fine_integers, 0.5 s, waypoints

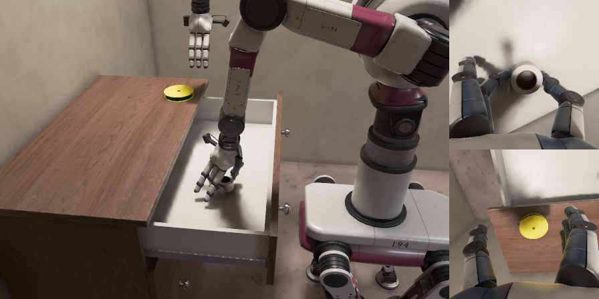R 639 -218 300, 0 -1 -100, 1 100 -1, 126, tips 0 -76 145, 23 74 147, 0 74 147, -23 74 147. L 523 129 32, 13 -11 -99, -65 -76 0, 50, tips 0 36 145, 23 -85 143, 0 -31 146, -23 -85 143. Camera 380 1049 755, 13 -83 -55, -99 -14 -2
63888,-21751,29962,-127,-31399,85,12610,0,-7602,14465,2303,7400,14662,0,7392,14656,-2303,7425,14656,52307,12853,3198,28827,-10535,2444,4998,0,3623,14470,2303,-8481,14254,0,-3145,14639,-2303,-8482,14253

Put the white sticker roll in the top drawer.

63867,-21758,29951,-125,-31391,84,12610,0,-7587,14473,2303,7390,14669,0,7403,14648,-2303,7357,14657,52369,12849,2266,28839,-10536,2510,3539,0,2923,14370,2303,-8472,14260,0,-2045,14439,-2303,-8473,14260
